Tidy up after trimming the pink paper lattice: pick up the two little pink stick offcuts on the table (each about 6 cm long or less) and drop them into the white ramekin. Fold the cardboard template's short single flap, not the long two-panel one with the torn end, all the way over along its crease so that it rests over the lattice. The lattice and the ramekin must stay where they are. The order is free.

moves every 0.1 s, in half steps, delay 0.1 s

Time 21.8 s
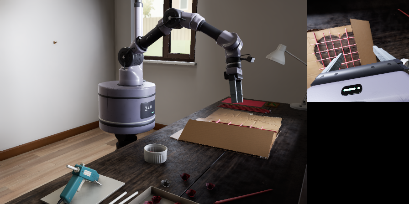C512 R596563538510596475450483415109e527468595

hold
hold
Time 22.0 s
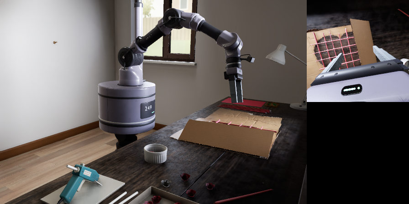C512 R596563538510596475450483415109e527468595

done
